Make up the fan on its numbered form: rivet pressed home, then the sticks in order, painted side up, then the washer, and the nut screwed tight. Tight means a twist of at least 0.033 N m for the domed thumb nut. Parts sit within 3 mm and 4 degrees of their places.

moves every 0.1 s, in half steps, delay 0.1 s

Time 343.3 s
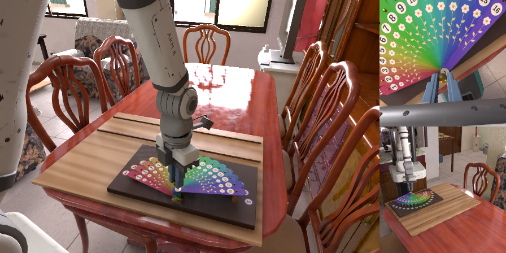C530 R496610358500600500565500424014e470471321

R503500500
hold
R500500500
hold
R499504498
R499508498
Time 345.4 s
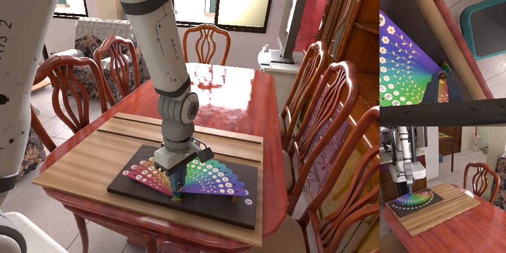C530 R496613358500600500424501434014e472472323

R500506500500620500500
R500506500498620501500
R502506499501622502500
R502506499501622502500
R500506500500622500500
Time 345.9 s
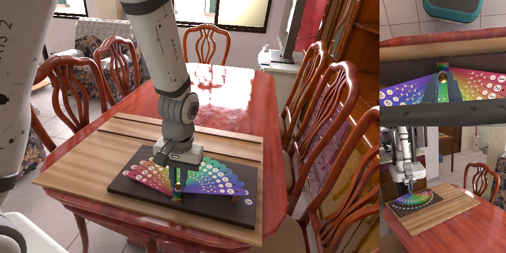C530 R496613358501600501408500539014e472472323

R500506500498622501500
R499506498500622500500
R499506498500620500500
R499506498501620502497
R499506498501622502496
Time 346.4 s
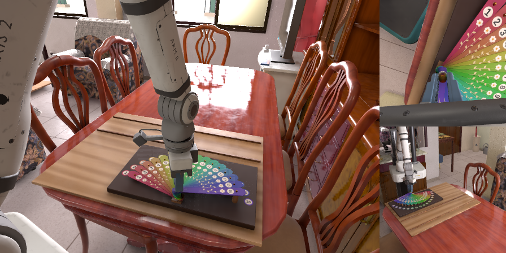C530 R497613358501600500494500600014e472472323

R499504498500622500508
R499504498498622501500
R499504498501622502500
R500504500500622500500
R498504501500620500500
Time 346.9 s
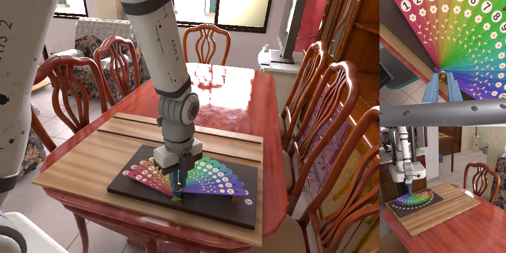C530 R496613358500600501587499549014e472472323

R498504501500620500500
R498504501500614500500
R500504500500572500500
R500504500501528502500
hold
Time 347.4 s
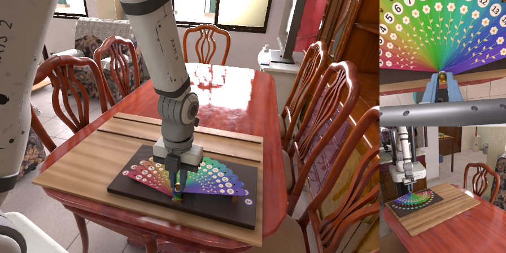C530 R496613358500600500593500464014e472472323

R500504500500500500500
hold
hold
R500504500500500500510
R500504500500500500507
hold
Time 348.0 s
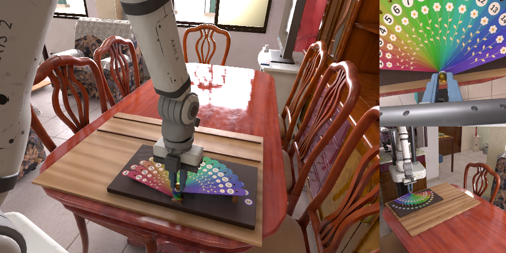C530 R496613358500600500593500464015e472472323

hold
R500500500500492500500
R500500500500452500500
R500500500500408500500
R500498500500386500500
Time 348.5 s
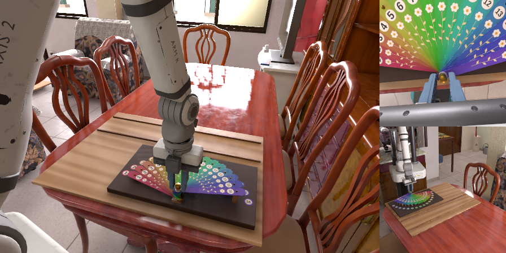C530 R496614358500600500599500488021e472472323

R500498500500382500500
R500500500500382500500
R500500500500382500500
R500500500500382500500
R500498500500382500500
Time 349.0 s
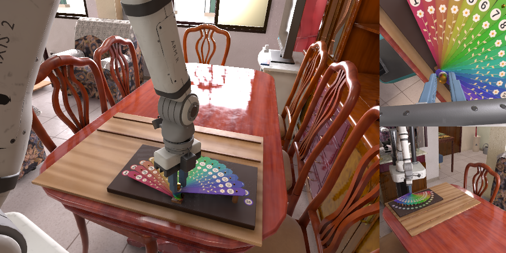C530 R496613358500600500565500576021e472472323

R500498500500382500500
R500500500500382500500
R500500500500382500500
R500500500500382500500
R500498500500382500500
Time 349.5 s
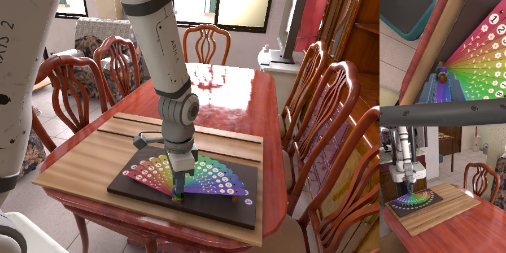C530 R496613358500600500462500592021e472472323

R500498500500382500500
R500500500500382500500
R500500500500382500500
R500500500500382500500
R500498500502382499500
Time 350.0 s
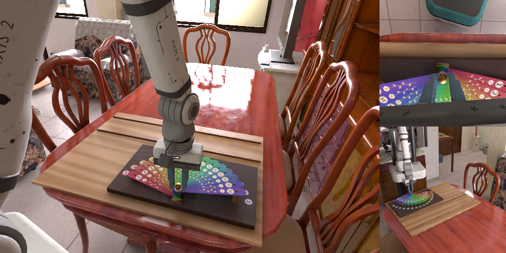C530 R496613358500600500400500508021e472472323

R500498500502382499500
R500500500499382498500
R500500500499382498500
R500500500500382500500
R500498500500382500500
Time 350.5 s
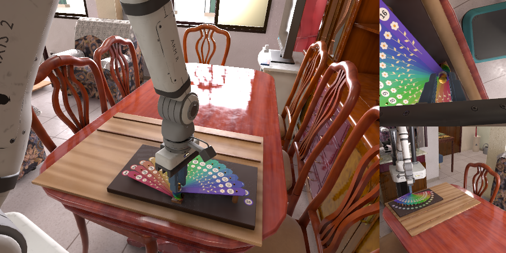C530 R496613358500600500448500415021e472472323

R500498500500382500500
R500498500500382500500
R502500499500388500500
R500500500500422500500
R500500500500460500497
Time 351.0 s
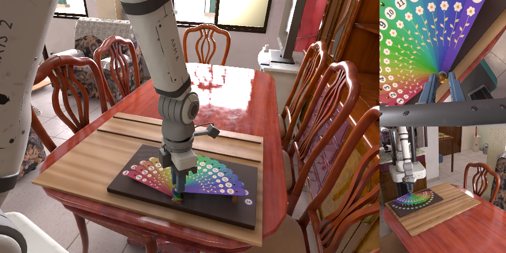C530 R496613358500600500551500414021e472472323

R500500500500484500496
hold
hold
R500498500500500500497
hold
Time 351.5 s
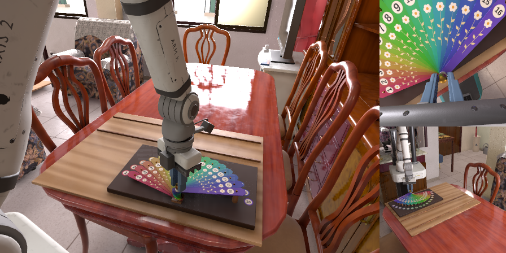C530 R496613358500600500566500425017e472472323

R500498500500500500497
hold
R500498500500508500500
R500500500500550500500
R500500500500594500500
R500500500500616500500
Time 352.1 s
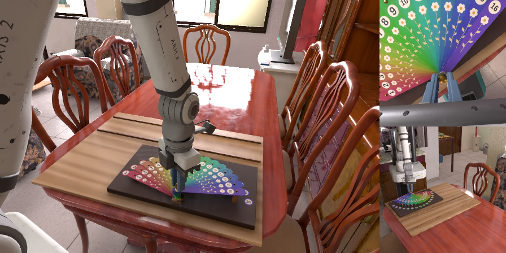C530 R496613358500600500554500416014e472472323

R500500500500620500500
R500502500500620500500
R500502500500620500500
R500502500500620500500
R500502500500620500500
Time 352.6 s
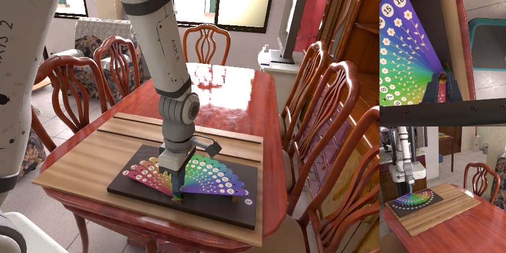C530 R496613358500600500450500414014e472472323

R500504500500620500500
R500504500500620500500
R500504500500620500500
R500504500500620500500
R500504500500618500500
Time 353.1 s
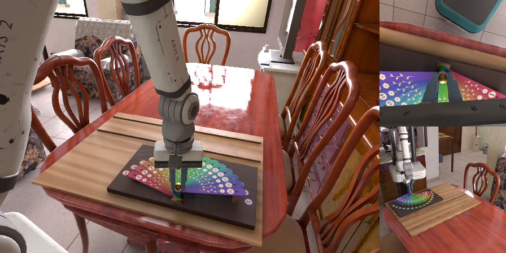C530 R496613358500600500400500507014e472472323

R500504500500618500500
R500504500500620500500
R500504500500620500500
R500504500500620500500
R500504500500620500500
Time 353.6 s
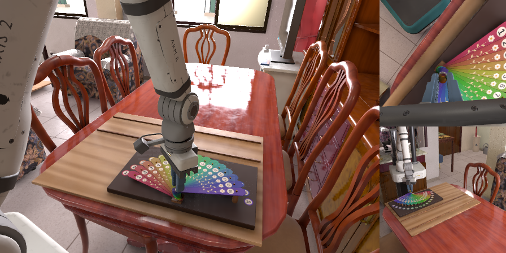C530 R496613358500600500473500596014e472472323

R500504500500620500500
R500504500500620500500
R500504500500620500500
R500504500500620500500
R500504500500620500500
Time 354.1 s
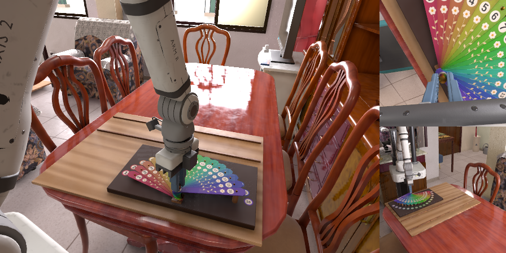C530 R496613358500600500567500574014e472472323

R500504500500620500500
R500504500500620500500
R500504500500610500500
R500504500500570500500
hold
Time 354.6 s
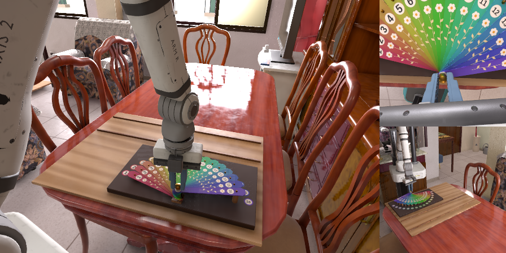C530 R496613358500600500597500475014e472472323

R500504500500504500500
hold
R500504500500498500507
hold
hold
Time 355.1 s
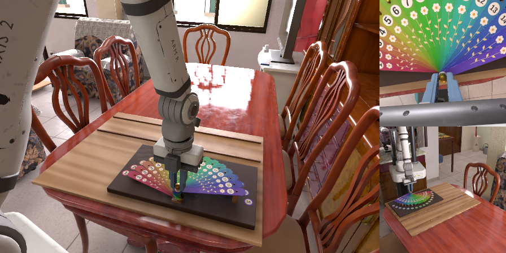C530 R496613358500600500593500464014e472472323

hold
R499498498500492500500
R499498498500452500500
R500500500500408500500
R500500500500386500500
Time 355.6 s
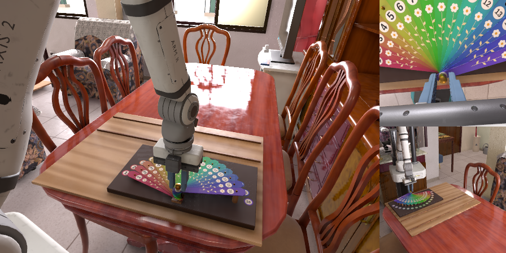C530 R496613358500600500599500488021e472472323

R500500500500382500500
R500500500500382500500
R500500500500382500500
R500498500500382500500
R500498500500382500500
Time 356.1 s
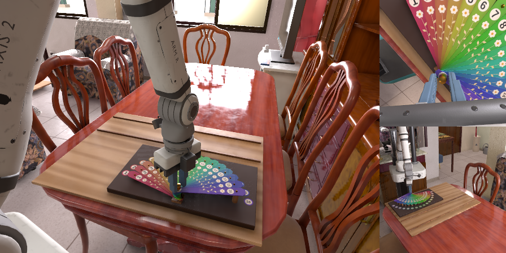C530 R496614358501600500565499576021e472472323

R499500498500382500500
R500500500500382500500
R500500500500382500500
R500498500500382500500
R500498500500382500500
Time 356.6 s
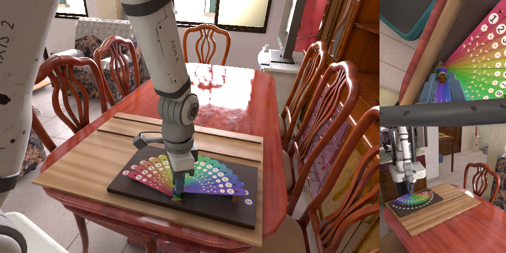C530 R496613358500600501452499588021e472472323

R500500500500382500500
R500500500499380498500
R500500500499380498500
R500498500500382500500
R502498499500382500500
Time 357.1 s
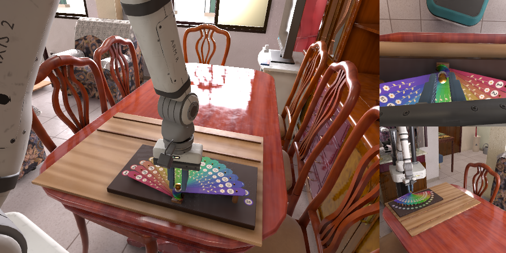C530 R496613358500600500400500507021e472472323

R502500499500382500500
R500500500500382500500
R500500500500382500500
R500498500500382500500
R500498500500382500500
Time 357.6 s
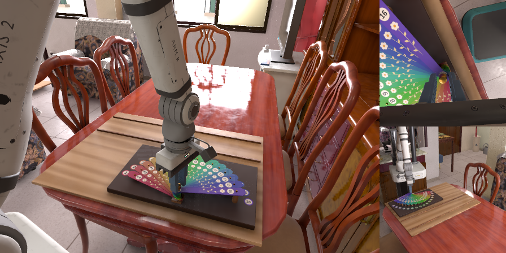C530 R496613358500600500448500415021e472472323

R500500500502382499500
R500500500502382499500
R499498498500388500500
R500498500500422500500
R500500500500460500497
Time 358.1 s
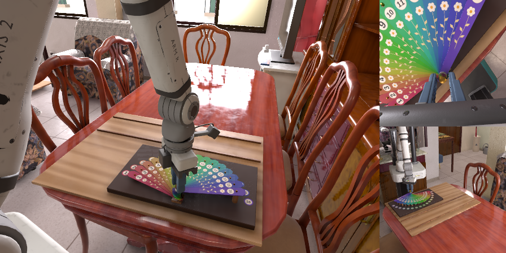C530 R496613358500600500551500414021e472472323

R500500500500484500496
hold
hold
R500500500500500500497
hold
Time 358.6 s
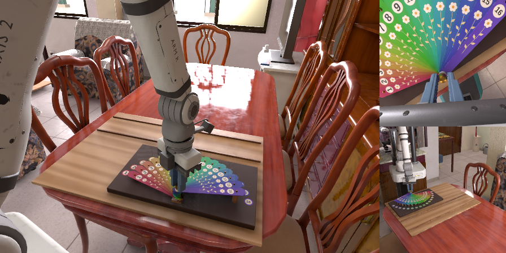C530 R496613358500600500566500425017e472472323

R500500500500500500497
hold
R500500500500510500500
R500500500500550500500
R500502500500594500500
R500502500500616500500
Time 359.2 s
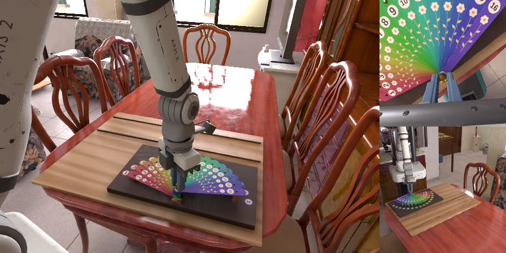C530 R496613358500600500546500411014e472472323

R500502500500620500500
R500502500500620500500
R500504500500620500500
R500504500500620500500
R500504500500620500500
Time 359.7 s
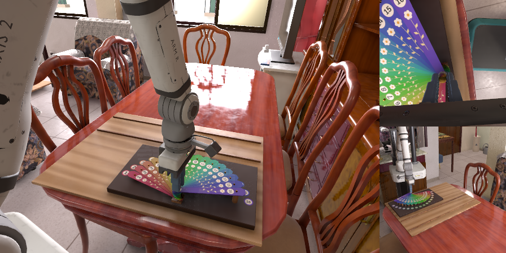C530 R496613358500600500450500414014e472472323

R500504500500620500500
R500504500500620500500
R500506500500620500500
R500506500500620500500
R500506500500620500500
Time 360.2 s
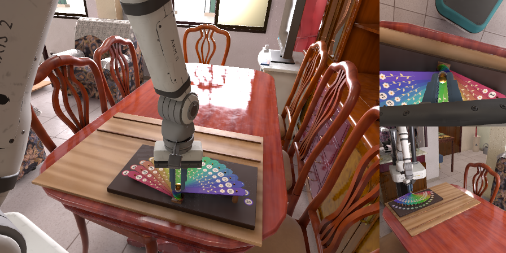C530 R496613358500600500402500518014e472472323

R500506500501620502500
R500506500501618502500
R500506500500620500500
R500506500500620500500
R500506500500620500500
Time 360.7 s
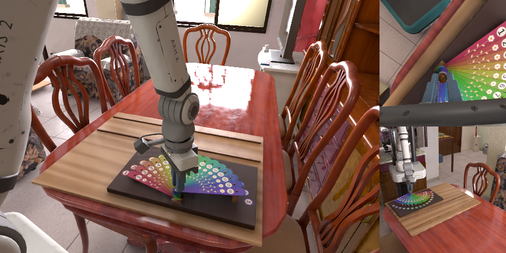C530 R496613358500600500463500593014e472472323

R500506500500620500500
R500506500500620500500
R500506500500620500500
R500506500500620500500
R500504500500620500500
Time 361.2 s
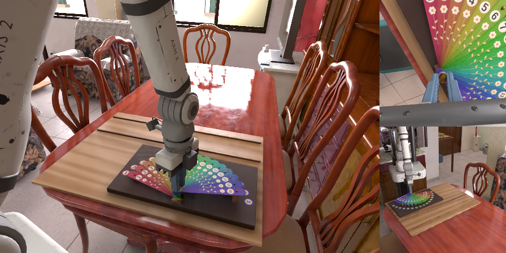C530 R496613358500600500567500574014e472472323

R500504500500620500500
R500504500500620500500
R500504500500612500500
R500504500500570500500
hold
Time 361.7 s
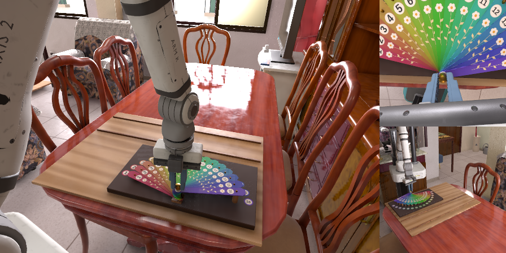C530 R496613358500600500595500468014e472472323

R500504500500504500500
hold
hold
R500504500500498500507
hold
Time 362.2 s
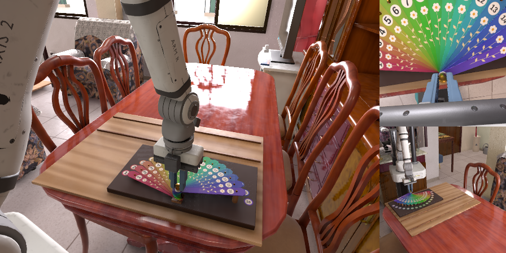C530 R496613358500600500593500464014e472472323

hold
hold
R499500498500492500500
R500500500500452500500
R500500500500408500500
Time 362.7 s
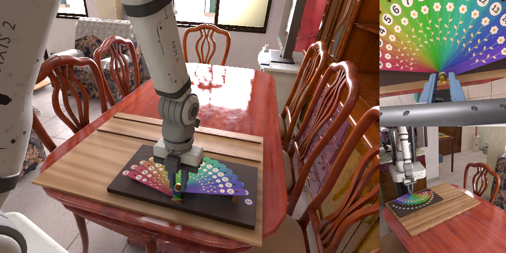C530 R496614358500600500594500466021e472472324

R500500500500386500500
R500500500500382500500
R500498500500382500500
R500498500500382500500
R499500498500382500500
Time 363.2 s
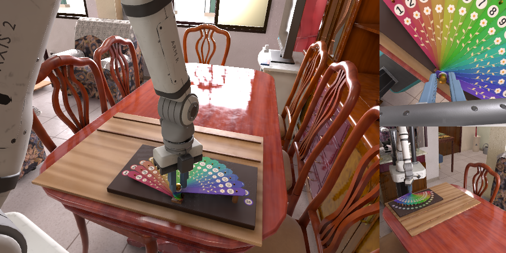C530 R496614358501600500573500568021e472472323

R500500500500382500500
R500500500500382500500
R500498500500382500500
R500500500500382500500
R500500500500380500500
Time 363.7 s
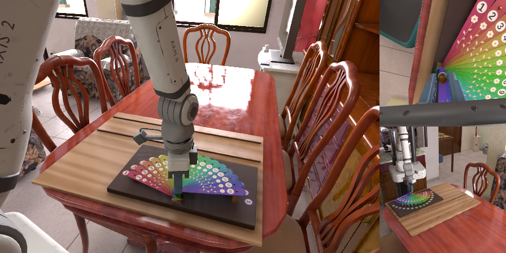C530 R496613358501600501483500599021e472472323

R500500500500380500500
R500498500500382500500
R500498500500382500500
R500500500499382498500
R500500500499382498500
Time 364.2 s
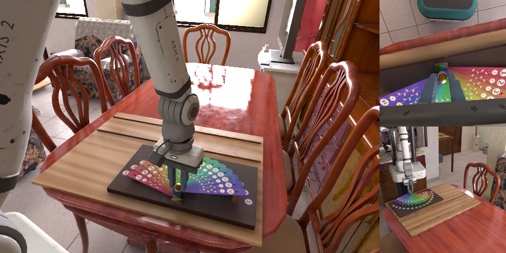C530 R496613358500600501404500529021e472472323

R500500500500382500500
R502498499500382500500
R500498497500382500500
R499500498500382500500
R500500500500382500500
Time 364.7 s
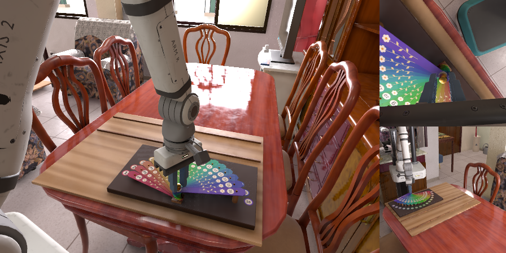C530 R496613358500600500439500421021e472472323

R501500502500382500500
R500498500500382500500
R500498500502382499500
R500500500502388499500
R500500500500422500500
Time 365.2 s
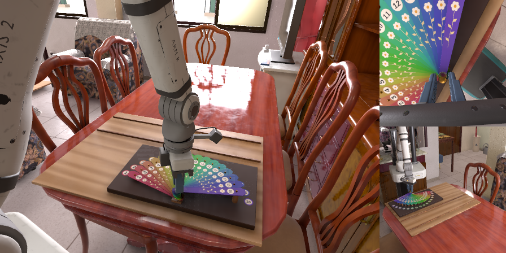C530 R496613358500600500532500405021e472472323

R500500500500460500497
R500500500500484500496
hold
R500500500500500500497
hold
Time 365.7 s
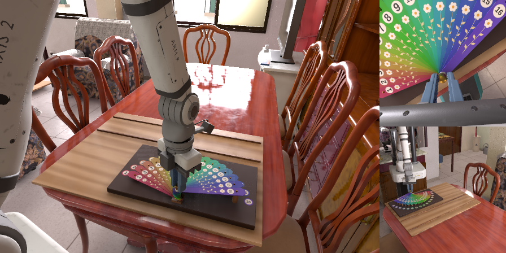C530 R496613358500600500566500425014e472472323

R500500500500500500497
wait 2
R500500500500508500500
R500500500500550500500
R500500500500594500500
R500500500500616500500
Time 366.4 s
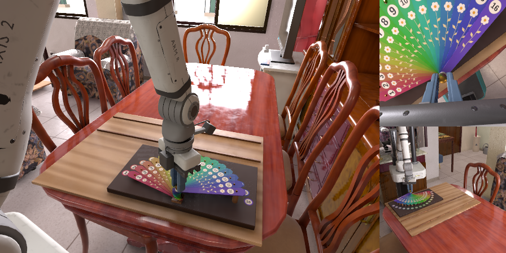C530 R496613358500600500554500416014e472472323

R500500500500620500500
R500502500500620500500
R500502500500620500500
R500502500500620500500
R500502500500620500500
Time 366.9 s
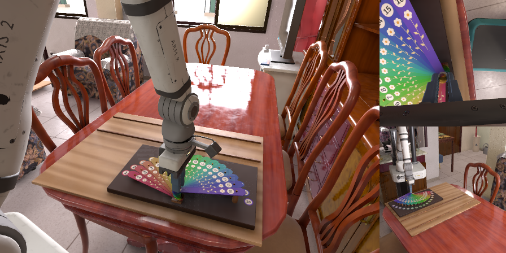C530 R496613358500600500450500414014e472472323

R500504500500620500500
R500504500500620500500
R500504500500620500500
R500504500500620500500
R500504500500620500500
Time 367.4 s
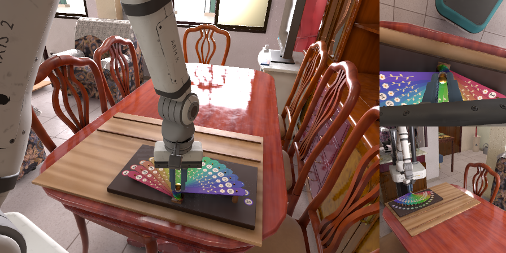C530 R496613358500600500400500507014e472472323

R500504500500620500500
R500504500500620500500
R500504500500620500500
R500504500500620500500
R500504500500620500500
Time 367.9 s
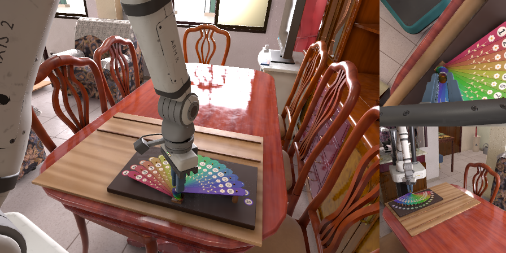C530 R496613358500600500463500593014e472472323

R500504500500620500500
R500504500500620500500
R500504500500618500500
R500504500500618500500
R500504500500620500500
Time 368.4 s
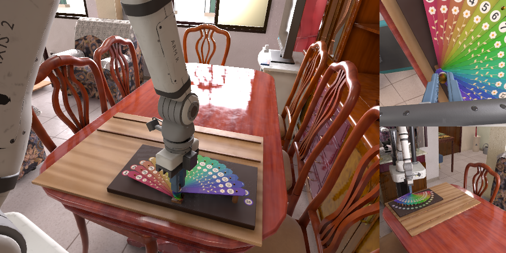C530 R496613358500600500567500575014e472472323

R500504500500620500500
R500504500500620500500
R500504500500612500500
R500504500500570500500
R500504500500526500500
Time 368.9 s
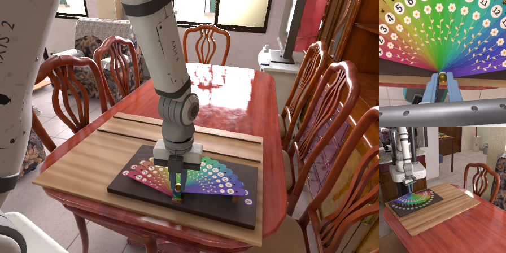C530 R496613358500600500595500469014e472472323

hold
hold
R500504500500498500507
hold
hold
